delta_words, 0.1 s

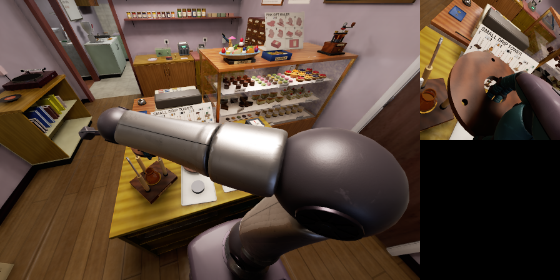R -220 389 354, -1 100 4, -11 -4 99, 55, tips 15 11 124, 23 81 125, 7 82 125, -10 42 56, -22 42 51. Base. Camera 774, 0 70 72, 100 0 0

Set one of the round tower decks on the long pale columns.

R left 53 up 4 away 18 ccw 12 close 15t503538490i499480496m499481495r499500501l500500500 B500500500
